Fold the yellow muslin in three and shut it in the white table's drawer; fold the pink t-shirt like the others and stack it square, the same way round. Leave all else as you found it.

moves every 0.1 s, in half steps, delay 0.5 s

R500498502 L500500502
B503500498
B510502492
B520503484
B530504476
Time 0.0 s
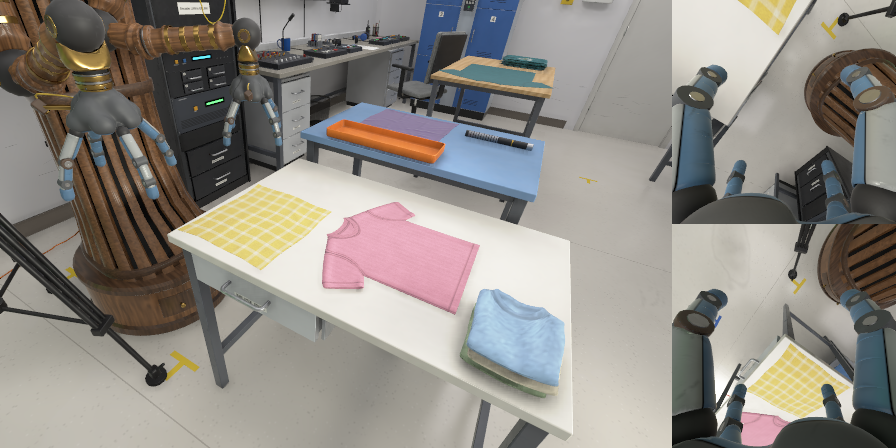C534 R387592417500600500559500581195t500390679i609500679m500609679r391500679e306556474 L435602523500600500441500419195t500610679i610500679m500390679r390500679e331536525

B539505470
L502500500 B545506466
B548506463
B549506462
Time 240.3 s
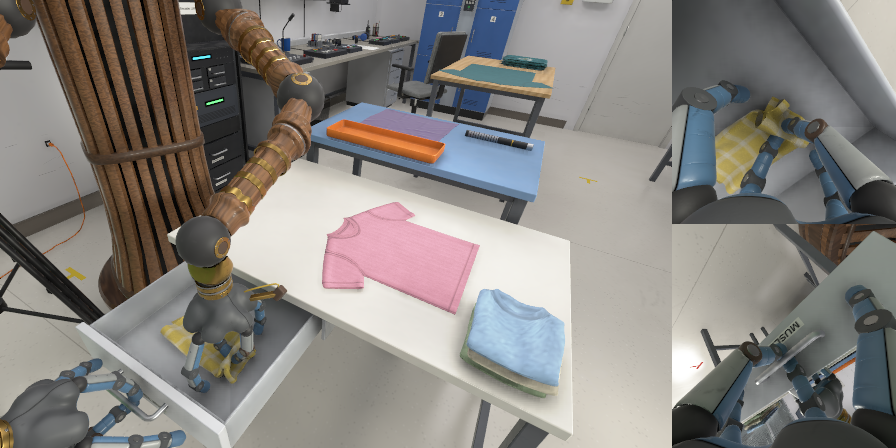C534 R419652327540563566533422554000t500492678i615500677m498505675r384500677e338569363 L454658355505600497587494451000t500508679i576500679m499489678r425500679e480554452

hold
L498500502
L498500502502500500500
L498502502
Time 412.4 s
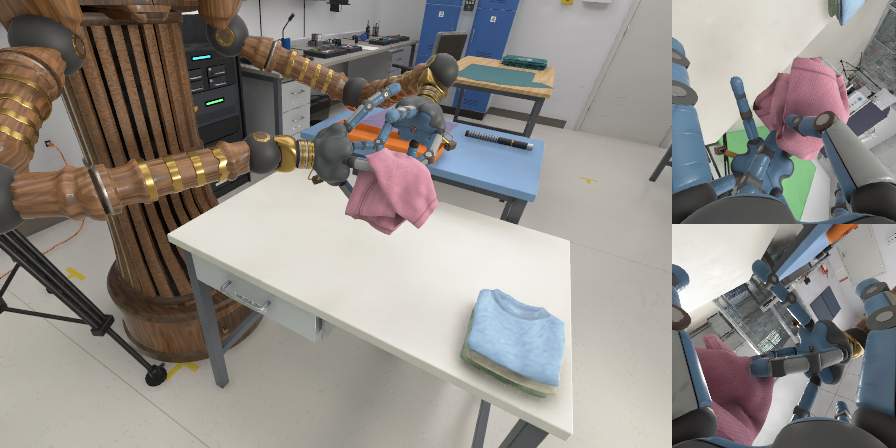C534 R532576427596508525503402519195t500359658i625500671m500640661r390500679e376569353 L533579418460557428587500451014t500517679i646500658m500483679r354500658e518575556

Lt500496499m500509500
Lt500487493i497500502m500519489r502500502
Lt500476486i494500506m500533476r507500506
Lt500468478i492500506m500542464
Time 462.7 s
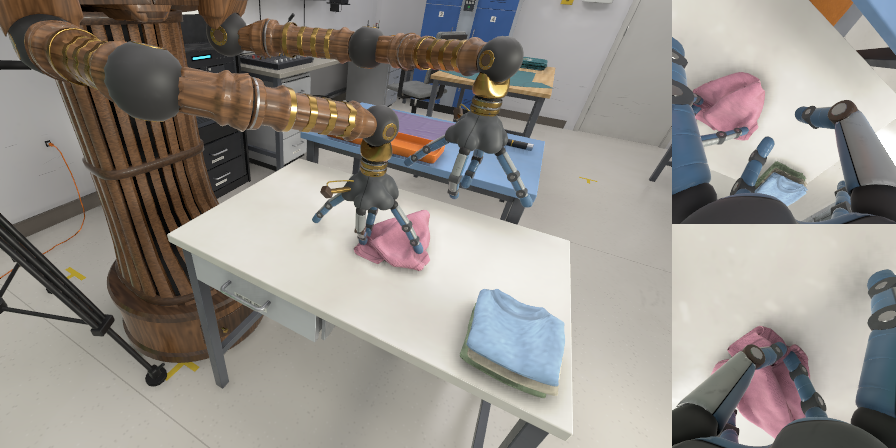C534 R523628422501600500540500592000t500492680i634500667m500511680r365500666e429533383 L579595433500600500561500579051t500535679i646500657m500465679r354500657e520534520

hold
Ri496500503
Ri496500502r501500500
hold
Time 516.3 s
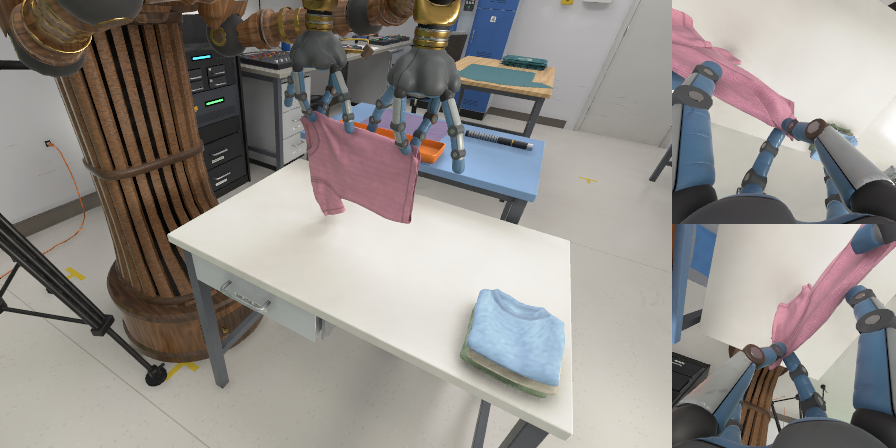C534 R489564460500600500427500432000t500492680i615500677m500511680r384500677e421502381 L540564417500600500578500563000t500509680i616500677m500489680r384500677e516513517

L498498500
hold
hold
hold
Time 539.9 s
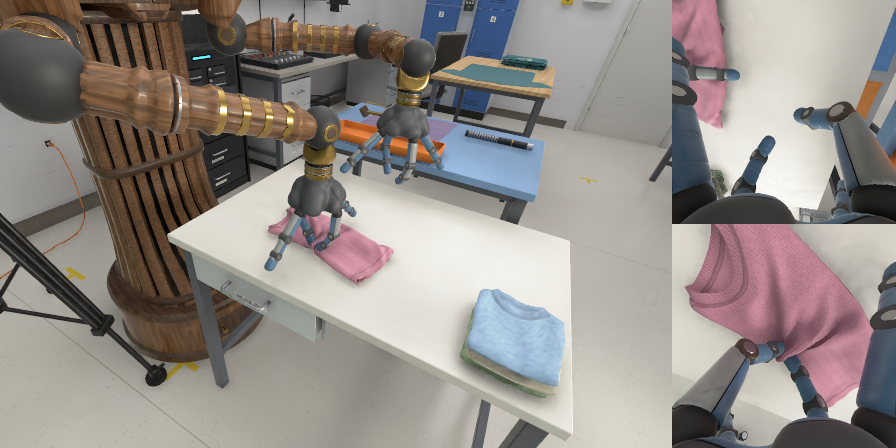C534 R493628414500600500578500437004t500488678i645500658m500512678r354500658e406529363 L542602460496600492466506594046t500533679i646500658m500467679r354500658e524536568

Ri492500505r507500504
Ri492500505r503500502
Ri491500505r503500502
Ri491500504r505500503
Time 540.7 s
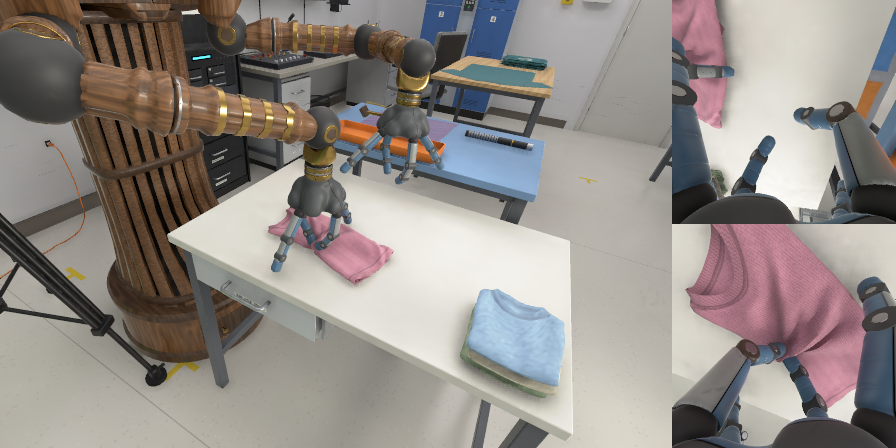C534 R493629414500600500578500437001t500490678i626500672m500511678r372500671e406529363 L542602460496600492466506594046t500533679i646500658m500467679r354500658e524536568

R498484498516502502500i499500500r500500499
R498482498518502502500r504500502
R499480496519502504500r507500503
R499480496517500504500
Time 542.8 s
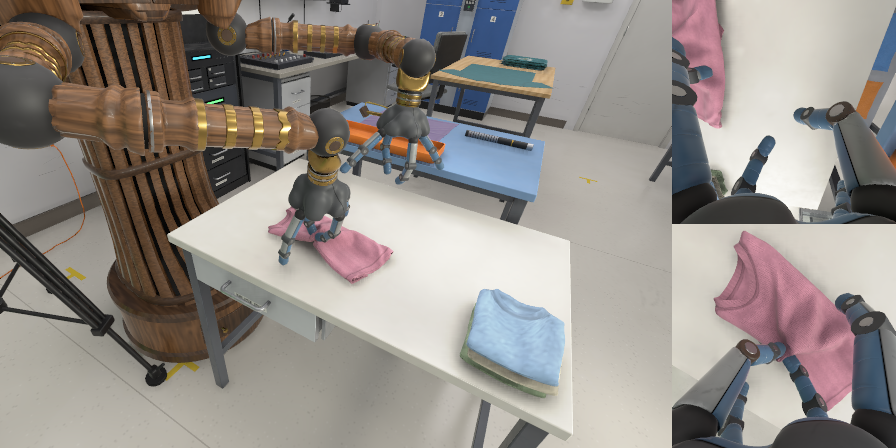C534 R493621414495596526576521438001t500490678i600500682m500510677r399500682e400536359 L542602460496600492466506594046t500533679i646500658m500467679r354500658e524535568

Ri484500500r513500500
Ri486500499r510500499
Ri490500499r506500499
Ri493500498r505500498
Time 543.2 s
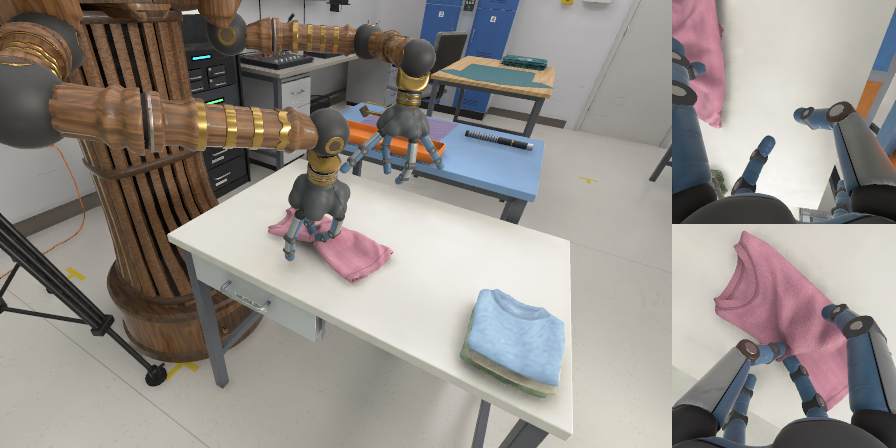C534 R493621414495596526576521438001t500490678i581500686m500510677r419500686e400536359 L542602460496600492466506594046t500533679i646500658m500467679r354500658e524535568

Ri494500498r505500498
Ri495500498r505500498
Ri495500498r505500498
Ri495500498r505500498
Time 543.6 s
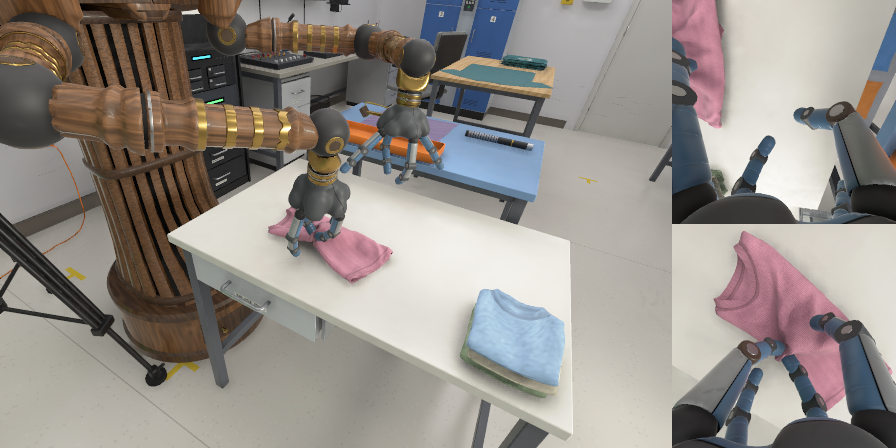C534 R493621414495596526576521438001t500488679i562500686m500508677r436500686e400536359 L542602460496600492466506594046t500533679i646500658m500467679r354500658e524535568

Ri496500498r505500498
Ri496500498r505500498
Ri496500497r505500498
Rr504500498
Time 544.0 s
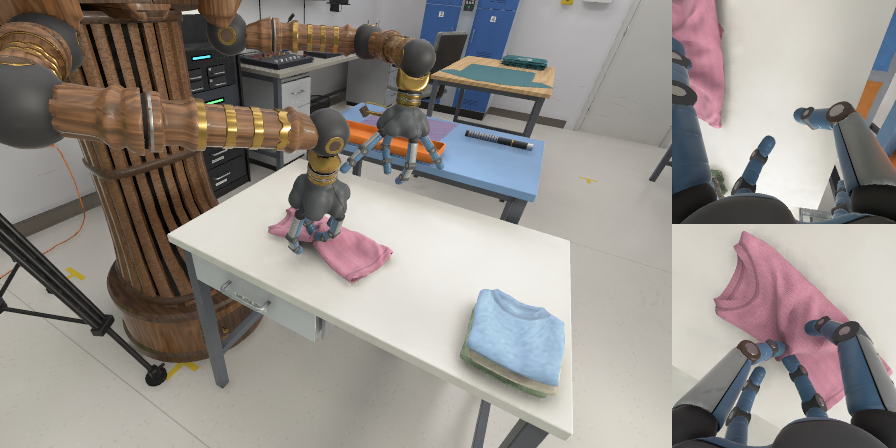C534 R493621414495596526576521438001t500489679i553500683m500509677r442500684e400536359 L542602460496600492466506594046t500533679i646500658m500467679r354500658e524535568

hold
hold
hold
R498498498502502500500 L496498499
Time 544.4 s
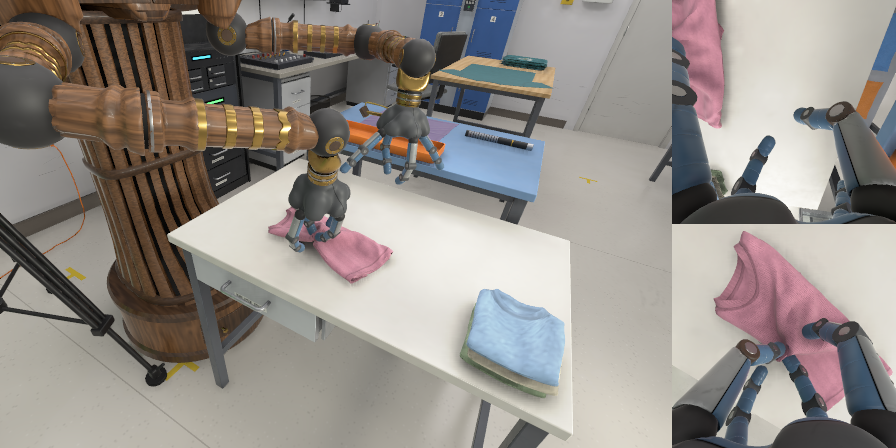C534 R493621414495596526576521438001t500489678i548500681m500510678r448500681e400536359 L542602460496600492466506594046t500533679i646500658m500467679r354500658e524535568

R498498498506502499500 L491500495
R498500498510502499500 L487502492e502496486
R497500496514504500500 L484504488502500502500
R497498496516506500500 L480506485
R499498496518508500500 L476510483500500502500
R498500498522508501500 L475508481500500502500
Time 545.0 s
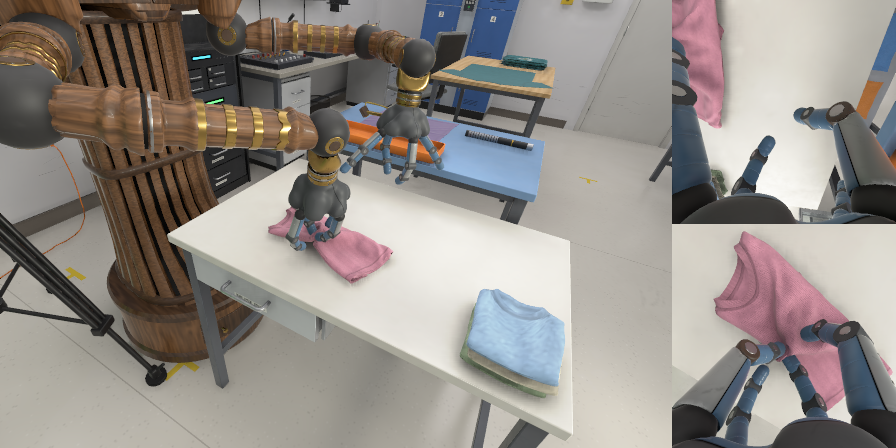C534 R493621414495596527576521438001t500489678i545500679m500510678r452500679e400536358 L542602460496600492466506594046t500533679i646500658m500467679r354500658e524535568

R497500496522508501500 L475508481
R497500496522508499500 L475508481502500502500
R498500498522508499500 L473508481
R497500496522508501500 L473508481500500502500
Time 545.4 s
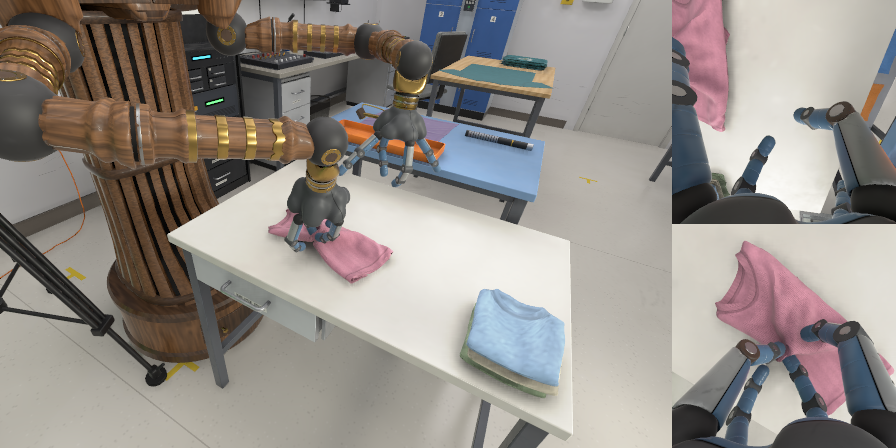C534 R493621414496593536574527438001t500489678i545500679m500510678r452500679e397541357 L539603457495600493466505594046t500533679i646500658m500467679r354500658e524535565

R497500496522508501500 L475508481501500504500e500508474
R500502498522508501500 L475510481e500504474
R500502498522508499500 L475510481500500502500
R498500498522508499500 L475508481
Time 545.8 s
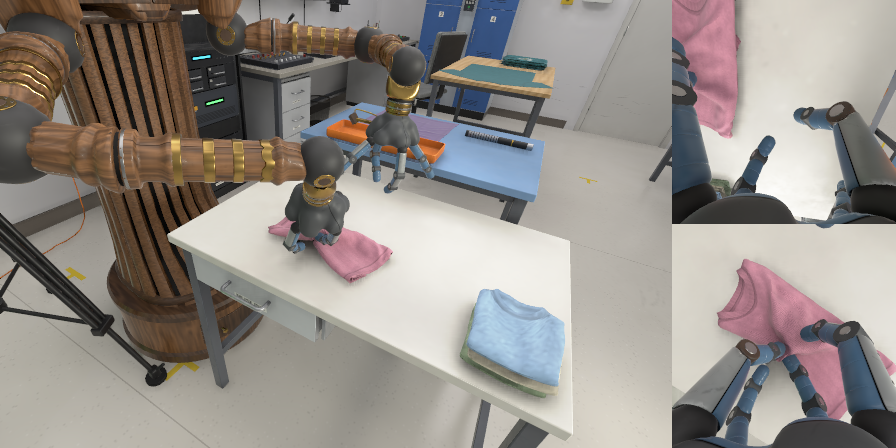C534 R493621414498586551570537439001t500489678i545500679m500510678r452500679e392549355 L534605453493600494466504594046t500533679i646500658m500467679r354500658e525537561

R497500496520508501500 L475506481500500502500
R498502498520508501500 L476508483
R498500498520508499500 L478508485500500502500
R498500498518508500500 L480506485
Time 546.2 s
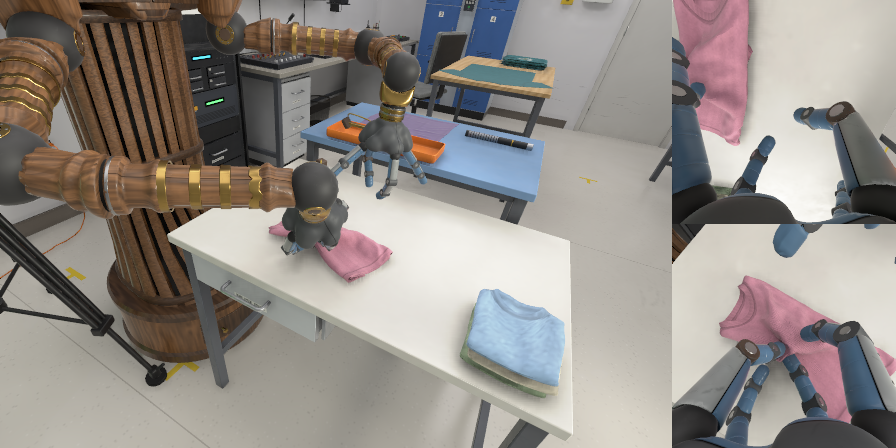C534 R493621413501576565566548442001t500489678i545500679m500509678r452500679e389557355 L528608448491599495466502594046t500533679i646500658m500467679r354500658e525538556

R498500500516506500500 L482504488500500502500
R498498500512504500500 L487504494
L491502495
R498498502502500500500
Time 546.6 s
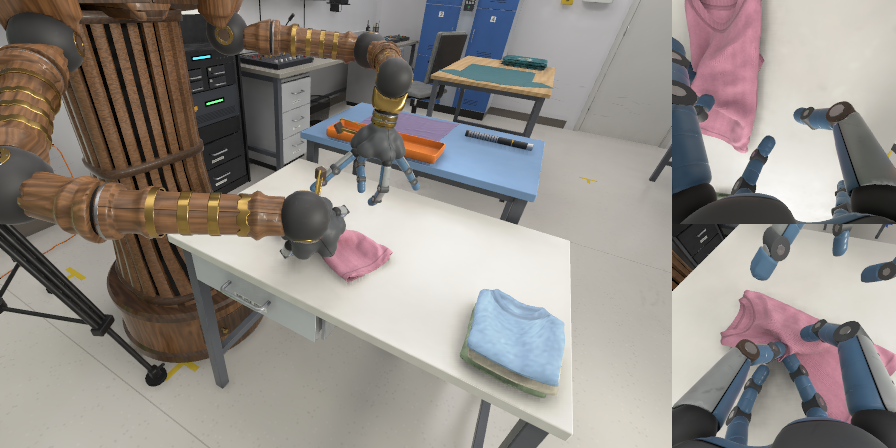C534 R493621413505565576562558447000t500489678i545500679m500509677r452500679e385566356 L523610444490599495466501594046t500533679i646500658m500467679r354500658e525540552

hold
hold
hold
hold
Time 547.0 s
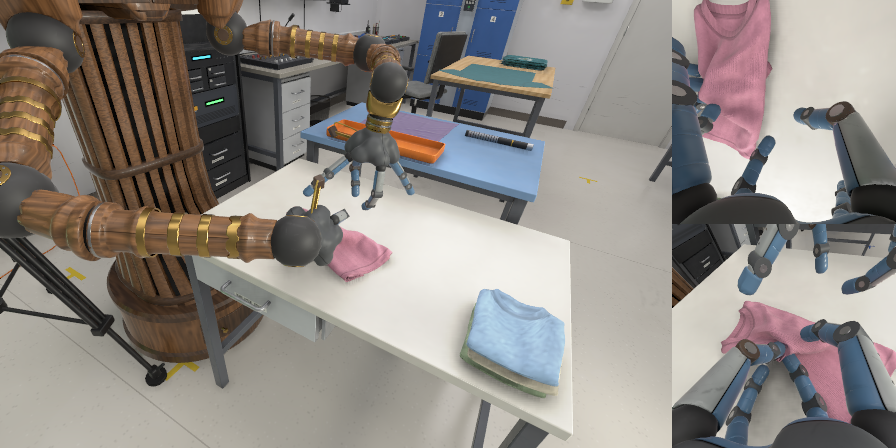C534 R493621413509555583560564451000t500489678i545500679m500509677r452500679e383572357 L520611441489599495466500594046t500533679i646500658m500467679r354500658e525541549

hold
R500498502
L498500502
Le499498496
L498498502
R498500502
hold
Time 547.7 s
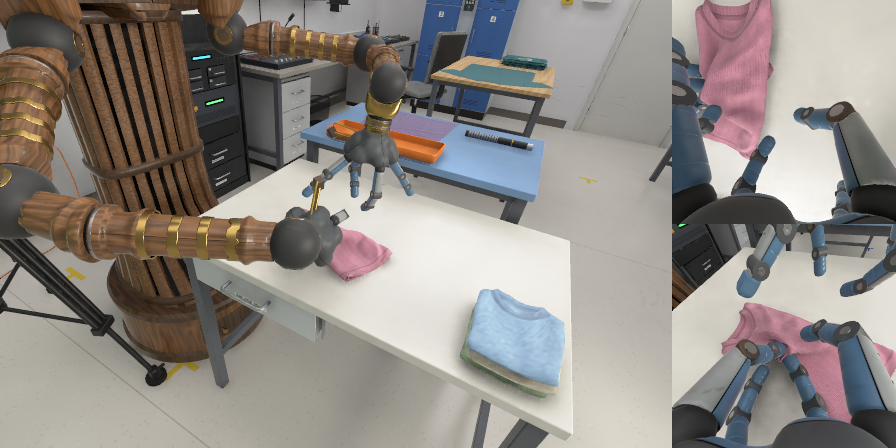C534 R493621413509554584560564452000t500489678i545500679m500509677r452500679e383572357 L519612441489599495466500594046t500533679i646500658m500467679r354500658e525541549

L496498499
L493498495
L486500490
L480502485
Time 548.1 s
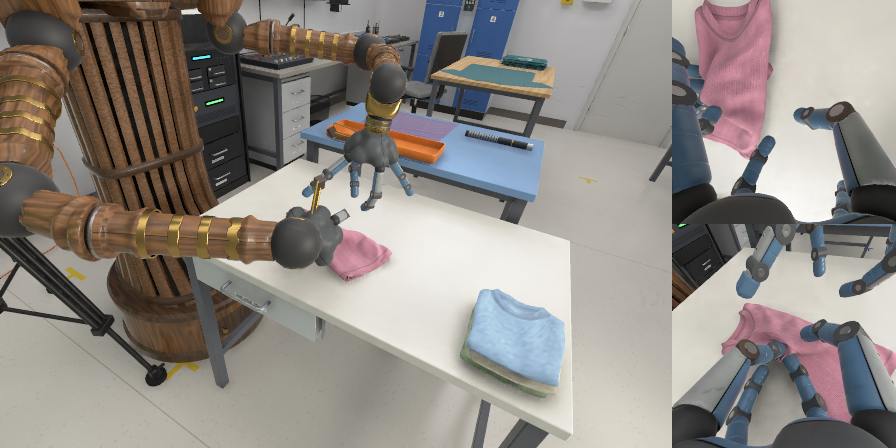C534 R493621413509554584560564452000t500489678i545500679m500509677r452500679e383572357 L519612441489599495466500594046t500533679i646500658m500467679r354500658e525541549

L477506481
L477508479
L475510479e498502468
Re506498499 L477512481
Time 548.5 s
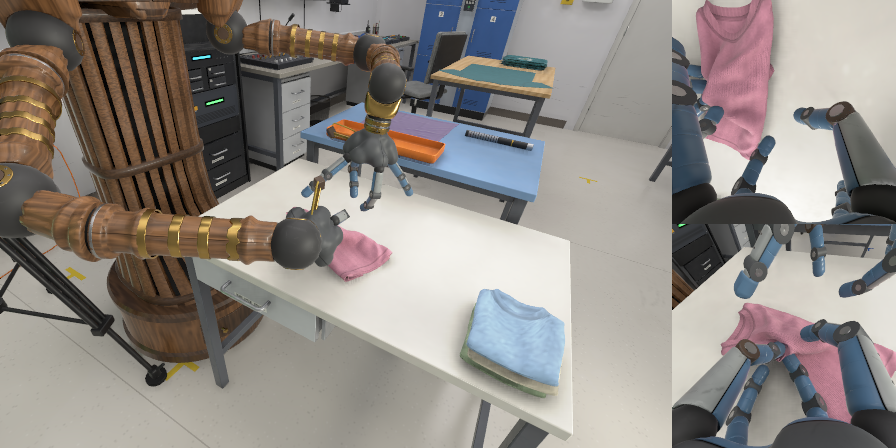C534 R493621413509554584560564452000t500489678i545500679m500509677r452500679e383572357 L519612440489599495466500594046t500533679i646500658m500467679r354500658e525541548

L479512483500500500500
L482514484
L484518488
L486518490
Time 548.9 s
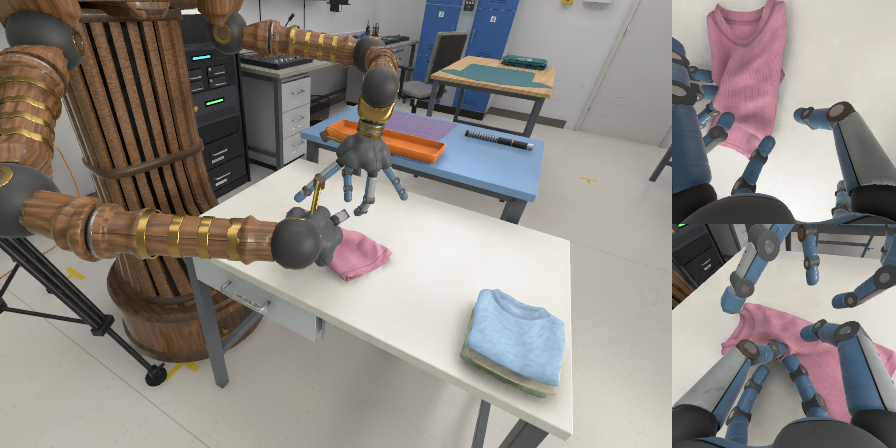C534 R493621413509554584560564452000t500489678i545500679m500509677r452500679e383572357 L514613436488599496466500594046t500533679i646500658m500467679r354500658e524542544

L488522489
L491526491
L493528495
L494528497
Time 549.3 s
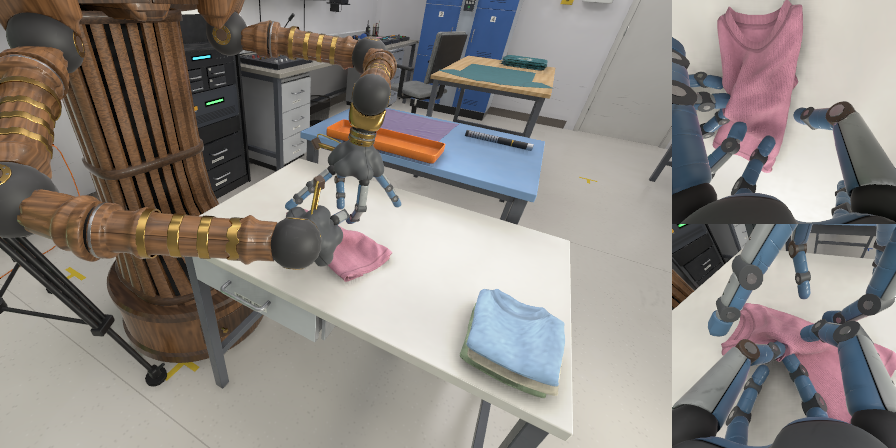C534 R493621413509554584560564452000t500489678i545500679m500509677r452500679e383571357 L510617432489599496466500594046t500533679i646500658m500467679r354500658e524543539

L496524501
L498520502
L498516502
L498510500
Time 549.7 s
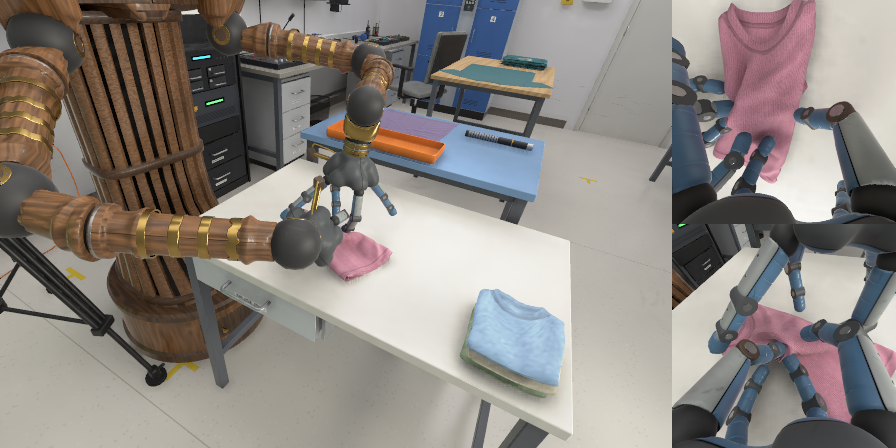C534 R493621413509554584560564452000t500489678i545500679m500509677r452500679e383571357 L507622429489599496466500594046t500533679i646500658m500467679r354500658e523546536

hold
L498504502
hold
hold
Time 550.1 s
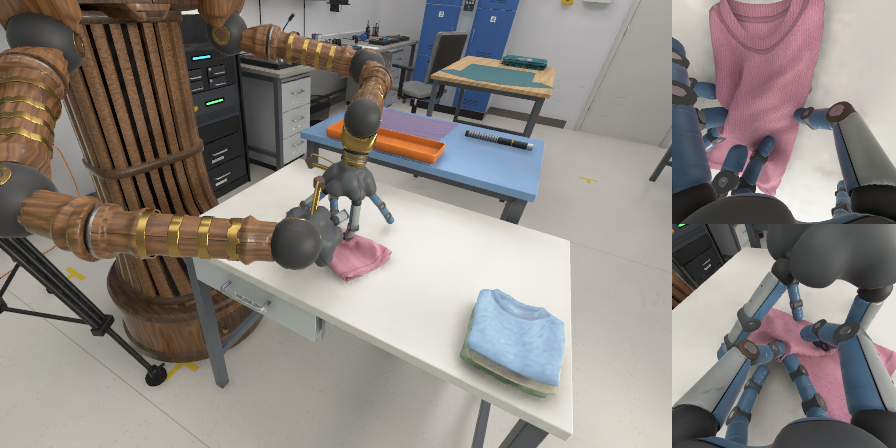C534 R493621413509554584560564452000t500489678i545500679m500509677r452500679e383571357 L507628429489599496466500594046t500533679i646500658m500467679r354500658e522550536

Lm500498502
hold
Lt500498500m500499501
Lt500495500m500504501
hold
Lt500495500m500504501
Lt500495500m499504501
Lt500495500m499504501
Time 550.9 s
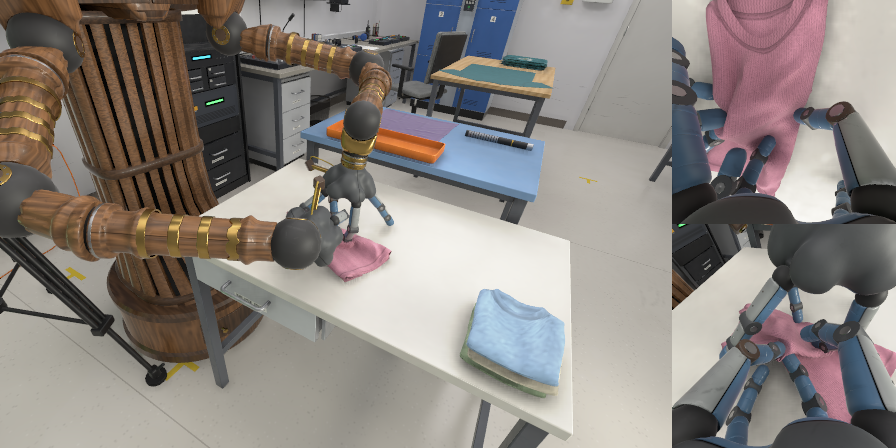C534 R493621413509554584560564452000t500489678i545500679m500509677r452500679e383571357 L507629428489599495466501594044t500533679i646500658m500468678r354500658e522551536

Lt500495500m499504501
Lt500495500m499504501
Lt500495500m499504501
Lt500495500m499504501
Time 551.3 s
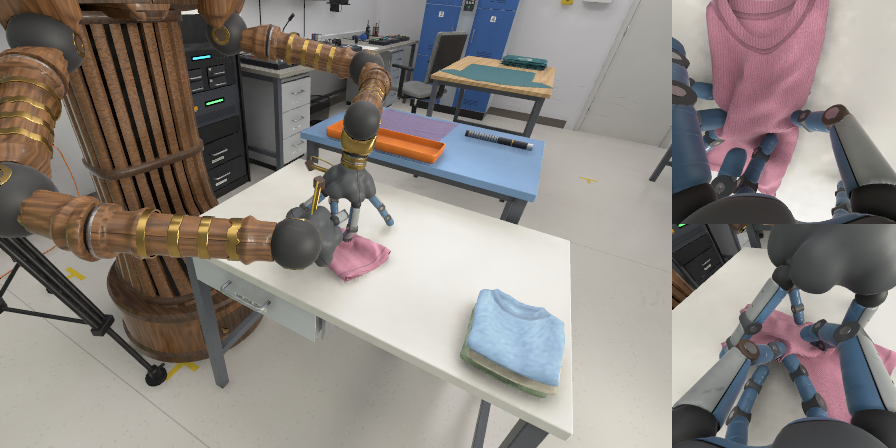C534 R493621413509554584560564452000t500489678i545500679m500509677r452500679e383571357 L507629428489599495466501594033t500527679i646500658m501474678r354500658e522551536

Lt500494500m499504501
Lt500494500m499504501
Lt500494499m499504500
Lt500493499m499499500
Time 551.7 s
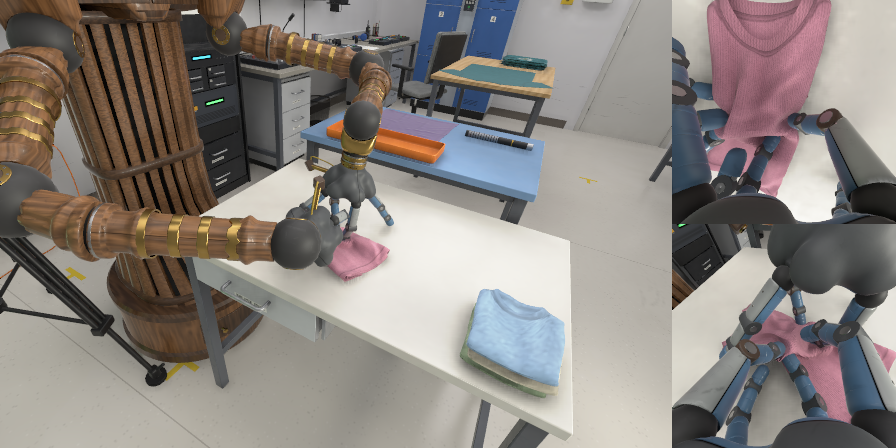C534 R493621413509554584560564452000t500489678i545500679m500509677r452500679e383571357 L507629428489599495466501594020t500520679i646500658m501480678r354500658e522551536

Lt500493499
Lt500496499m499500500
Lt500491494i497500502m499514494r503500502
Lt500482487i493500506m499527484r507500506
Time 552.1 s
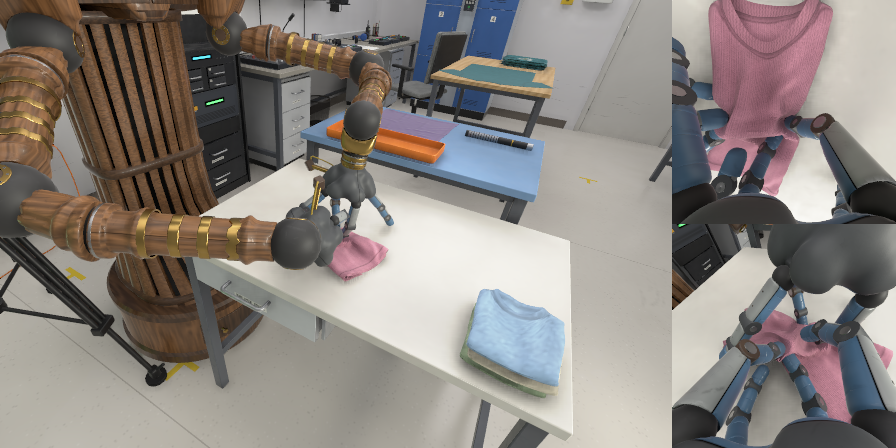C534 R493621413509554584560564452000t500489678i545500679m500509677r452500679e383571357 L507628428489599495466501594009t500514680i646500658m501486679r354500658e522551536

Lt500474481i492500506m499536473r508500506
Li492500506m499534474r508500506
Li492500506r508500506
Li492500505r508500505
Li492500505r508500505
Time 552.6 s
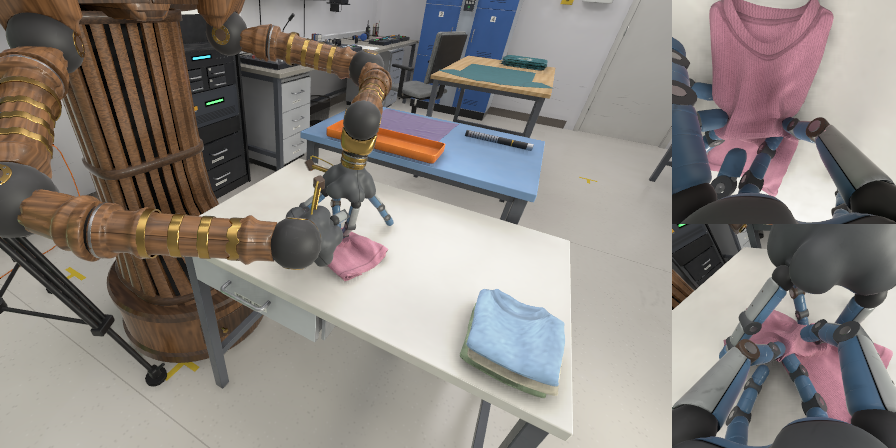C534 R493621413509554584560564452000t500489678i545500679m500509677r452500679e383571357 L507629428489599495466500594005t500510680i645500658m501486678r355500658e522551536

Li492500505r508500505
Li492500505r508500505
Li491500505r508500505
Li491500504r508500505
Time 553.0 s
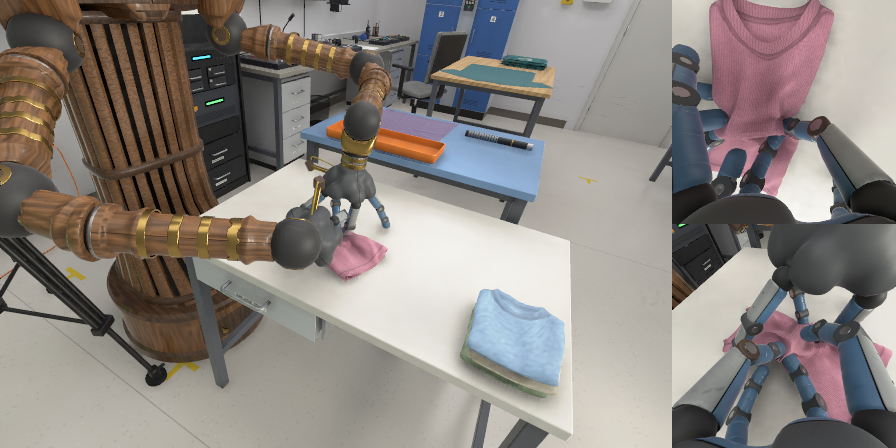C534 R493621413509554584560564452000t500489678i545500679m500509677r452500679e383571357 L507629428489599496466500594002t500511679i635500666m501489677r365500666e522551536

L498500502i493500503r508500505
L499496504r508500505
L501490508r508500505
L501482510r509500505e503488506
